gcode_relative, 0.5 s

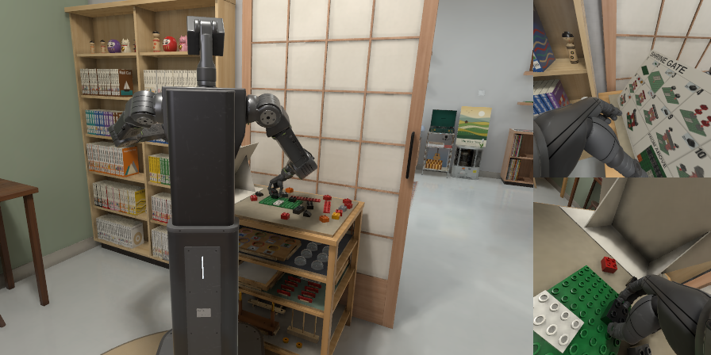R 528 -294 40, -1 1 -100, 49 87 0, 26, tips 13 20 104, 20 58 105, 6 58 105, -8 35 47, -18 35 43. L 587 119 218, -38 -53 -76, -88 45 13, 81, tips 13 10 103, 18 -89 104, 3 -90 105, -11 -90 102, -24 -88 86. Base. Camera -1167 -127 578, 96 -7 -25, -6 -100 3

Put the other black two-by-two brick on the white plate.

T1 G91 G1 X-2.4 Y1.6 Z-1.5 A0.0 B0.0 C0.0 S11.6
